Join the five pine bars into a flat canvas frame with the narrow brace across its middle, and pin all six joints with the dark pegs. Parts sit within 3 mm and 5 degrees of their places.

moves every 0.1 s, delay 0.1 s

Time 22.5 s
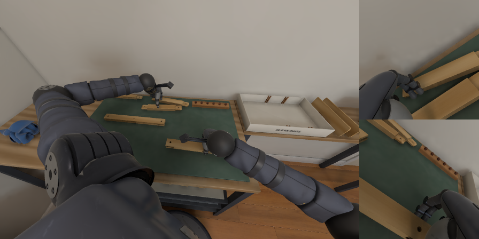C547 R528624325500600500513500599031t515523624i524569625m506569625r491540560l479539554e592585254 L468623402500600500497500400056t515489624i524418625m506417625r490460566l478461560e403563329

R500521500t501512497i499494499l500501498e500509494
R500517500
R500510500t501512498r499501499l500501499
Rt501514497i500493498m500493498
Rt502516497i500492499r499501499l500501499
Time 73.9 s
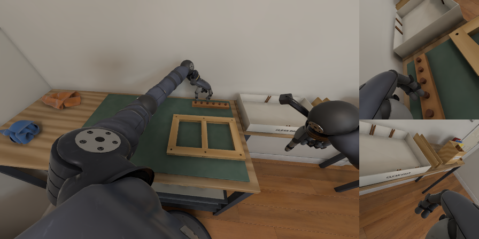C547 R602597312500600500590500543057t515510624i524582625m507583625r490541566l478539559e616569232 L535624411500600500400500490044t515483624i524424625m506424625r490460566l479461560e465586349

L499509500t501493499i500503500m500503499r500500499l500500499
L501508500t500499500i500502500m500502500l501500500
L501507500t500496499m500503499
L500504500t501485496i499508498m500509498r500499498l500500498
Lt500499500i500501500m500501500r501500500l500500501
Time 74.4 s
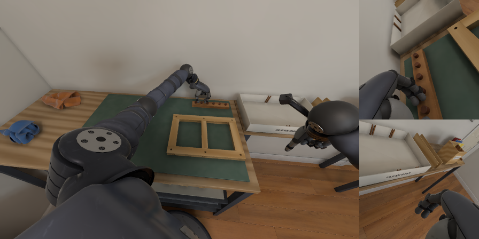C547 R602597312500600500590500543057t515510624i524582625m507583625r490541566l478539559e616569232 L535629411500600500400500490025t515473624i524433625m506433625r490460566l479461559e465588348

Lt501491498i499505499m500504499r500500499l500500499
L500500499t499508502i500496501m500497501r500500501l500500501
Lt499502502i500501501m500502501
L500501499t499502502i501502501m500502502r500500501
L501501499499500500500t500497501m500503501
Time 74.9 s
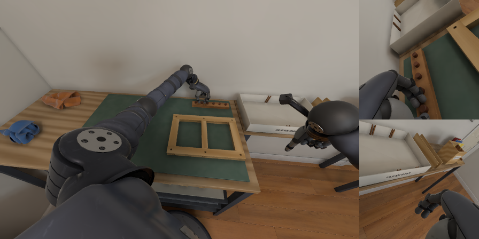C547 R602597312500600500590500543057t515510624i524582625m507583625r490541566l478539559e616569232 L535629411500600500400500490018t515469624i523435625m506437624r490460565l478461559e465588348

L501501499t500495500i500505500m500505500
Lt500495500i500505500m500505500
Lt500495500i500505500m500505500
Lt500499500i500506500m500501500
Li500506500
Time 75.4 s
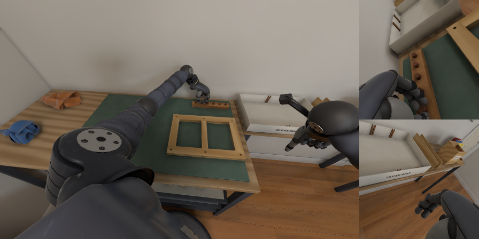C547 R602597312500600500590500543057t515510624i524582625m507583625r490541566l478539559e616569232 L535630411500600500400500490008t515465625i524442626m506442626r490460566l478461559e465588348

L500499500t500496499i500501499m500503499
L500493500t501491497i499502498m500505498r500500498l501500499
L500485499t501490497r500500497l501500497
L503480493
L506481484500499500500t500493498r500500497
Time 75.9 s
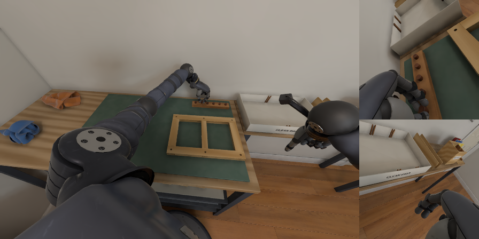C548 R602597312500600499590500543057t515510624i524582625m507583625r490541566l478539559e616569232 L535627411500600500400500490006t515464624i524444625m507443626r490460564l479461558e465587348

L510487473i499503499r500500497l500500498
L513493464500499500500l500500498
L516497457500499500500
L517499453500499500500t501491498i499504499m499505498r500499498l501499498
L518500451500499500500m499506498r500499497l501499498
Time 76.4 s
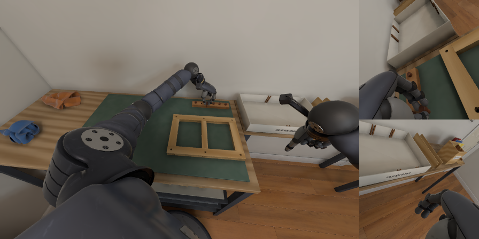C547 R602597312500600499590500543057t515510624i524582625m507583625r490541566l478539559e616569232 L541620395500600500401500488006t515464624i524444625m507443626r490460561l479461555e458592346

L518500451499499500500t500490497
L518500451499499500500t500491497r500499498l500499498
L518501451499498500500
L518501451
L518500451500499500500r499499499l500499499
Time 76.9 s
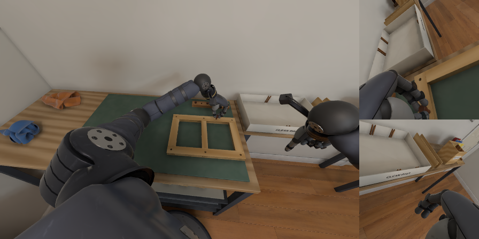C547 R602597312500600499590500543057t515510624i524582625m507583625r490541566l478539559e616569232 L551621368500600500401500486005t515464625i524443625m506443626r490459557l479459552e456599342

L518500451500499500500
L519500451499499500500
L518500451499499500500
L518500451500499500500
L517501452500499500500
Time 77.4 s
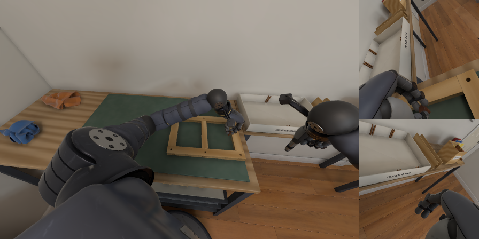C547 R602597312500600499590500543057t515510624i524582625m507583625r490541566l478539559e616569232 L561621342500600499401500483005t515464625i524444625m506443626r490458557l478458551e464605338

L516500456500499500500
L513500466500499500500
L509500477500499500500
L504500489
L501499497
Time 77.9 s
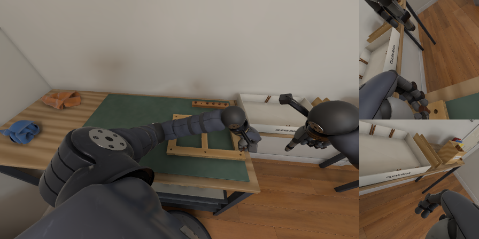C547 R602597312500600500590500543057t515510624i524582625m507583625r490541566l478539559e616569232 L568621321500600500402500481005t515464625i524444625m506443626r490458557l478458551e475610332

hold
hold
L500505501t499491497m500506497r500499499
L500509501
L500510501
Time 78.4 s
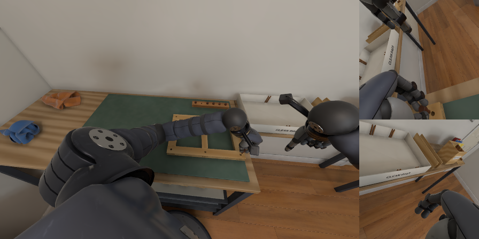C547 R602597312500600500590500543057t515510624i524582625m507583625r490541566l478539559e616569232 L569622320500600500402500481005t515464625i524444625m506443626r490457556l478458551e475610332

L500508500
L500507500
L500506500
L500506500
L500506500
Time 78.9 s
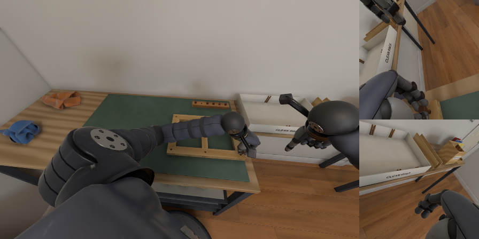C547 R602597312500600500590500543057t515510624i524582625m507583625r490541566l478539559e616569232 L569626321500600500402500481005t515464624i524444625m506443626r490457556l478458551e474611331

L499505500
hold
hold
L500503500t499493498i500503499m500504498
Lt500498500i500501500m500501500
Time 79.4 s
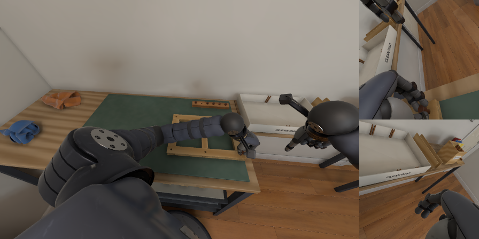C547 R602597312500600500590500543057t515510624i524582625m507583625r490541566l478539559e616569232 L569627321501600500402501481005t515464624i524444625m506444625r490457556l478458551e473612331

Lt500501500i500499500m500499500
L500501500t500502500i500497500m500498500
L499492500t500503500i500496500m500497500
L499482503t500504500i500495500m500496500
L495482517t500506500i500493500m500493500r500502504l500502504
L491488533r500501504l500501503
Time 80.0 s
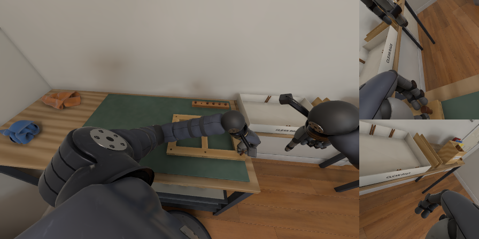C547 R602597312500600500590500543057t515510624i524582625m507583625r490541566l478539559e616569232 L569623321500600500402500481012t514468625i524440625m506440626r490457556l478458551e474611332

L488495545r500502507l501502506
L487498549l500500503
L486499550t501500500r500500504l500500503
L486499551r500500502l500500502
L486500551r500500502
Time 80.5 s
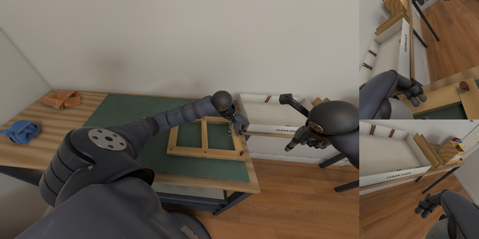C547 R602597312500600500590500543057t515510624i524582625m507583625r490541566l478539559e616569232 L562620344500600500402500481023t514472625i524435625m506434626r490459563l478460557e466604338

L486500551
L486500551r500500501l500501501
L486499551r500500501
L486500550
L486500551l501500501
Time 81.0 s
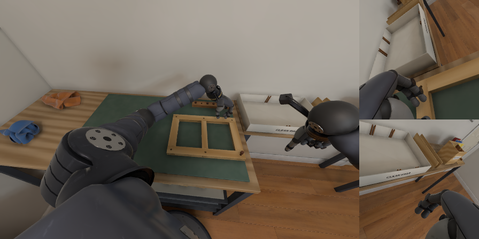C547 R602597312500600500590500543057t515510624i524582625m507583625r490541566l478539559e616569232 L555620372500600499402500482022t515472625i524435625m506434626r490460566l478461559e461598343

L486500551
L487500550
L488502546
L489505542
L491511533501500501500
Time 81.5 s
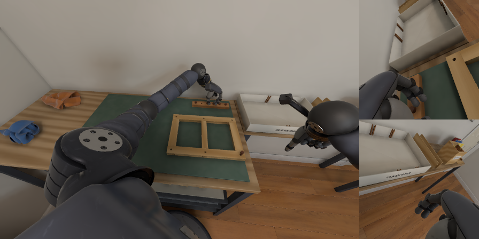C547 R602597312500600500590500543057t515510624i524582625m507583625r490541566l478539559e616569232 L547621399500600499402500482022t515472625i524435625m506434626r490459566l479461560e466590347

L494516523
L496518512
L498516504
L500510500
hold
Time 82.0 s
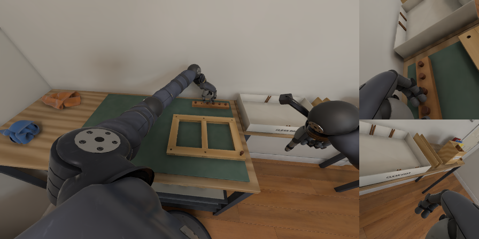C547 R602597312500600500590500543057t515510624i524582625m507583625r490541566l478539559e616569232 L544628410499600500402499482022t515472625i524435625m506434626r490459566l479461560e471588348

hold
hold
L500501499500500499500t500494500i500505500m500505500
hold
Lt500494500i500505500m500505500
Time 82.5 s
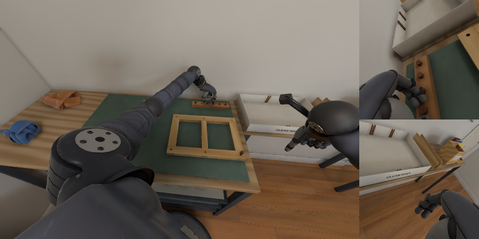C547 R602597312500600500590500543057t515510624i524582625m507583625r490541566l478539559e616569232 L544629410500600500402500482018t515470625i524437626m506437626r490459566l479461560e471588348

Lt500494500i500505500m500506500
Lt500495500i500505500m500505500
Lt500494500i500506500m500506500
Lt500499499i500506499m500501499
L500499500t500494498i499502499m500503498l500500499
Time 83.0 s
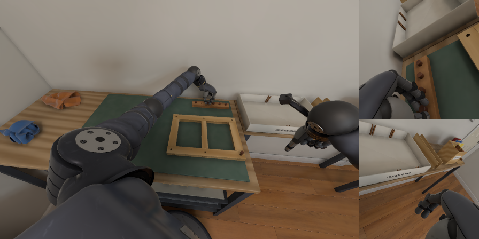C547 R602597312500600500590500543057t515510624i524582625m507583625r490541566l478539559e616569232 L544629410500600500402500482006t515465626i524443626m506443627r490459566l479461560e471589348

L500493500t501489496i499503498m500505497r500500497l500500497
L500485499t501490497i499500499m500503498
L498480492i499502499r500500497
L497481482500501500500t500493498m500504498r500500497l501499498
L494487470i499504499l501499498
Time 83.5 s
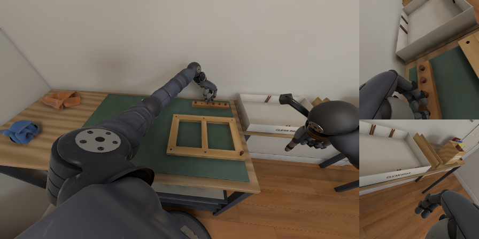C547 R602597312500600499590500543057t515510624i524582625m507583625r490541566l478539559e616569232 L544623408500600500402500482005t515463624i524443625m506442625r490460563l479461557e469588348

L493494460500501500500
L491498453500502500500t501492498r500500497l500500498e464512492
L491499449499502500500t501491497m500505498l500500498
L491500447t501490497i499504498l500500498
L491500447499501500500r500499498l500499498
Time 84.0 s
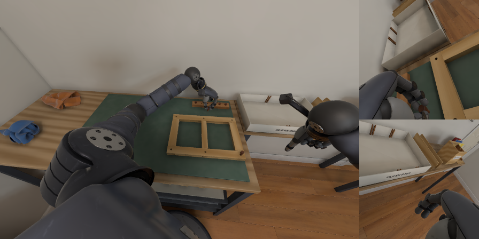C547 R602597312500600499590500543057t515510624i524582625m507583625r490541566l478539559e616569232 L540620384500600500401500484005t515463625i524443626m506442625r490460559l479460553e452594344

L491501448499502500500m500506498r500499498
L491501448499502500500
L490500448499502500500
L490500447r500499499l500499499
L491501447500502500500
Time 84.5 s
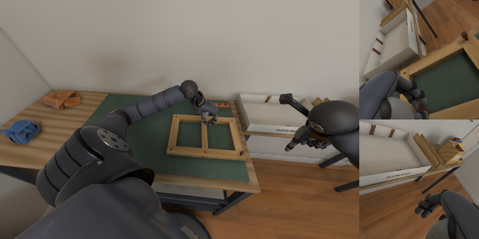C547 R602597312500600499590500543057t515510624i524582625m507583625r490541566l478539559e616569232 L535620355500600500401500487005t515463625i524443625m507442626r490459557l478459552e438596339

L491501448
L491500450499501500500r499499499
L492500453499502501500
L494500463
L496500475
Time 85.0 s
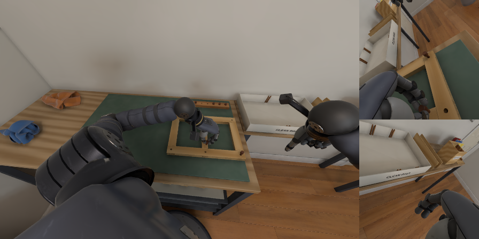C547 R602597312500600500590500543057t515510624i524582625m507583625r490541566l478539559e616569232 L530621328500600500400500490005t515463625i524443625m507442626r490457556l478458551e431598335

L498500487
hold
hold
hold
L500504501
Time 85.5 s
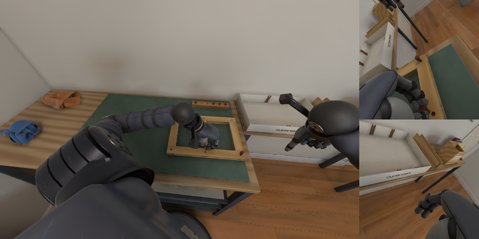C547 R602597312500600500590500543057t515510624i524582625m507583625r490541566l478539559e616569232 L529621324500600500400500490005t515463625i524443625m507442626r490457556l478458551e431599334

L500509501
L499510501
L499508500
L500507500
L501507500
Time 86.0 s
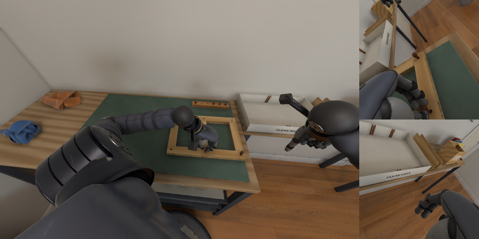C547 R602597312500600500590500543057t515510624i524582625m507583625r490541566l478539559e616569232 L529625324500600500400500490005t515463625i524443625m507442626r490457556l478458551e429600332

L500507500
L500506500
L499505500500500500500
hold
hold
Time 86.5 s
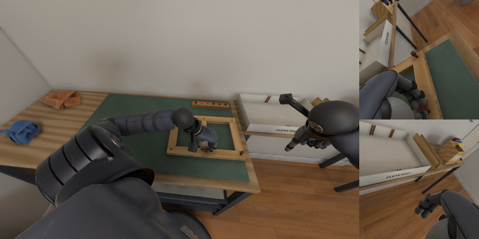C547 R602597312500600500590500543057t515510624i524582625m507583625r490541566l478539559e616569232 L529627324501600500400501490005t516463625i524443625m507443625r490457556l478458551e429600332

hold
L500503500t500495499i500502500m500503499
L500502500t499500500i500501500m500501500
Lt500501500i500498500m500498500
L500500500t500502500i500497500m500497500
L499492500t500503500i500496500m500496500
L499483502t500508500i500492500m500493500r500501502l500501501
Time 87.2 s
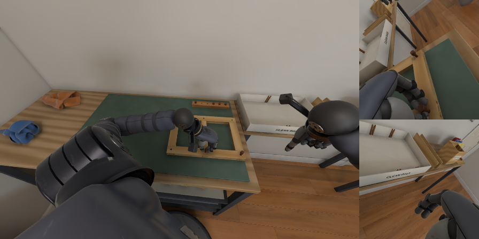C547 R602597312500600499590500543057t515510624i524582625m507583625r490541566l478539559e616569232 L529627324500600500400500490010t515466625i524441625m507440625r490457556l478458551e429600331

L499483516t500507500i500494500r501503503l501502505
L500488532t500504499r500502506l500501503
L499494543r500501504l501502505
L498497548i499500500r500500503l501501504e497491505
L497499550r500500502
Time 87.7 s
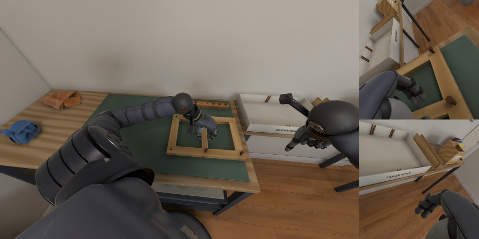C547 R602597312500600500590500543057t515510624i524582625m507583625r490541566l478539559e616569232 L529620339500600500400500490022t515472624i524434625m507434625r490460562l478460556e428595335

L498500550r500500502l500500502
L498500551r500500502l500500502
L498500551r500500502
L498500551r500500502
L498500551500500500500
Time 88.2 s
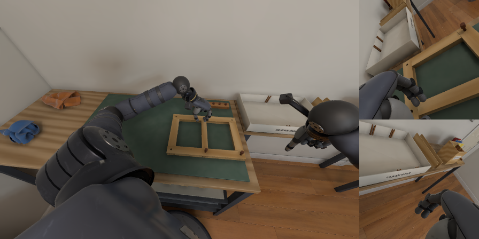C547 R602597312500600500590500543057t515510624i524582625m507583625r490541566l478539559e616569232 L527620366500600499400500490022t515472624i523434625m507434625r490460565l479461560e431592339

L498500551
L499500550
L498500550
L498500550
L498502547
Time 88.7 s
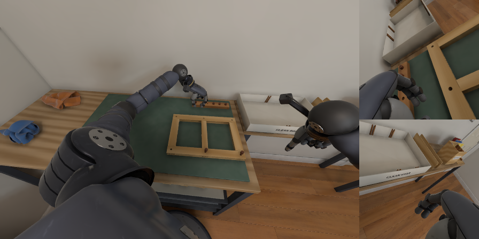C547 R602597312500600500590500543057t515510624i524582625m507583625r490541566l478539559e616569232 L526620394500600499400500491022t515472624i523434625m507434625r490460566l479461560e443590344

L499506541
L499512531
L499516522
L499518512
L499516504
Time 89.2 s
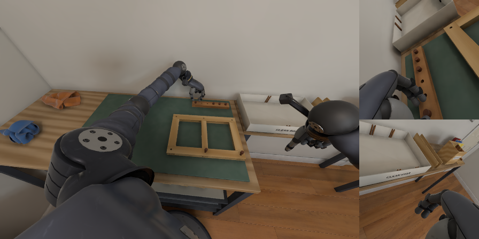C547 R602597312500600500590500543057t515510624i524582625m507583625r490541566l478539559e616569232 L526626412500600499400500491022t515472624i523434625m507434625r490460566l479461560e457587349

L499510500
hold
hold
hold
L500500499t500496500i500504500m500505500
hold
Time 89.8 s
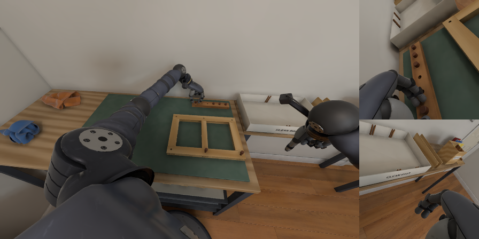C547 R602597312500600500590500543057t515510624i524582625m507583625r490541566l478539559e616569232 L525629412500600499400500490022t515472624i523434625m507434625r490460566l479461560e458588348

Li500504500m500506500
L500499499t500497500i500505500m500506499
Lt500497500m500506499
Li500505500m500505500
Lt499497500i500505500m500504500
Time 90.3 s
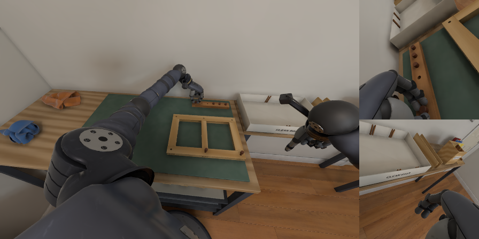C547 R602597312500600500590500543057t515510624i524582625m507583625r490541566l478539559e616569232 L525629412500600500400500490009t516467624i523441625m507443625r490460566l479461560e458588348

L500499500t499502500i500505500m500499500
L500492500t500499500i500501500m500501500
L499483499t501494499i500501499m499503499l500500499
L493480493t501491498m499504499r500500497l500500497
L485482485t501494498l501500497
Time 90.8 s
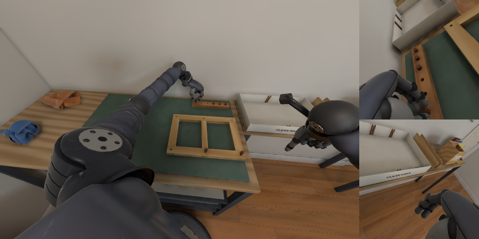C548 R602597312500600499590500543057t515510624i524582625m507583625r490541566l478539559e616569232 L525624411500600500400500490007t515467625i524444626m506444626r490460566l478461559e457587348

L476488476t500495498i499503499r500500497
L469494470500500500500m500504498r500500497l501499498
L464498465t500494499i499504499l500500498
L462500462t500493498m500504498r500500497l500500498
L463501463t500492498m500504498r500500497l500500498
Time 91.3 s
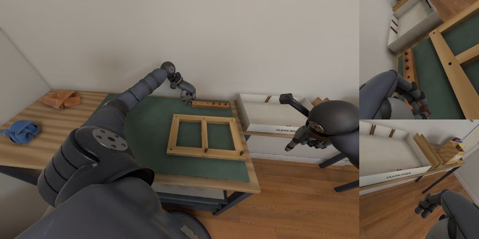C548 R602597312500600499590500543057t515510624i524582625m507583625r490541566l478539559e616569232 L510620396500600501400500490006t516466624i524444625m506445625r490460561l479460555e435588343

L465501466l500499498e446469480
L472500472r500499498l500499498e456462484
L480500479
L490500488t500494498r500499499l500499498
Lt499495499i499502499m500503499r500498499l500499499
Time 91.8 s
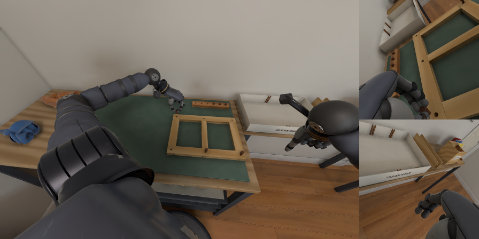C547 R602597312500600500590500543057t515510624i524582625m507583625r490541566l478539559e616569232 L495620381500600500400500490005t516465624i524444625m506445625r490459558l478459552e410574333

hold
L499501501r499499500l501500501
Lr499500501
hold
L500503500500500499500
